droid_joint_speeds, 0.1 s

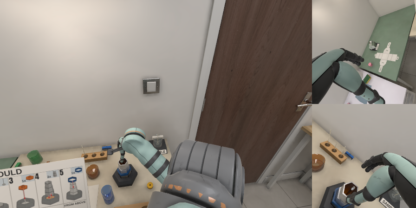R joints -9 16 21 124 37 -98 71, 345 -437 177, 19 15 -97, 63 -78 1, 65, tips 13 0 105, 20 78 106, 6 78 105. L joints -34 93 73 110 134 -108 51, 307 470 558, 0 0 -100, -100 0 0, 81, tips 13 10 103, 18 -89 104, 3 -90 105. Torso joints 395. Base. Head -67 33. Camera 31 -80 747, 32 -77 -55, -92 -39 1

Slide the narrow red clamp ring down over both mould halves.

[0.02, 0.51, -0.02, -0.24, 0.75, 0.22, -0.85, 0.19, 0.000, 0.000, 0.000, 0.000, 0.000, 0.000, 0.000, 0.000, 0.000, 0.00, 0.00, -0.01, -0.01, 0.00, 0.01, -0.02, 0.00, 0.000, 0.000, 0.000, 0.000, 0.000, 0.000, 0.000, 0.000, 0.000, 0.000, 0.000, 0.000, 0.00, 0.00, 0.00]
